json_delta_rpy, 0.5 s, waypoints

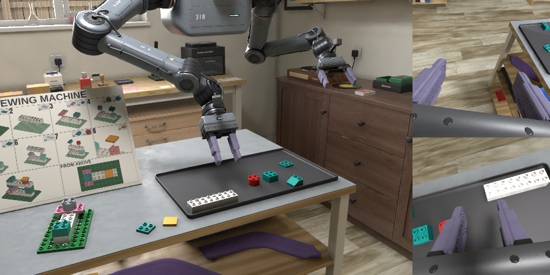R 524 -197 95, 69 -6 -72, -9 -100 0, 44. L 296 395 202, 82 -27 -51, -34 -94 -5, 94. Base. Camera 1356 -631 471, -86 39 -32, 42 91 -3

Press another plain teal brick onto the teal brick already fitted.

{"right": {"position": {"x": 9.7, "y": 131.4, "z": -39.0}, "rotation": {"roll": 0.2, "pitch": -0.4, "yaw": 8.0}}, "left": {"position": {"x": -0.3, "y": 0.5, "z": 0.3}}, "base": {"forward": 0.0, "left": -0.1, "turn_left": 0.0}}
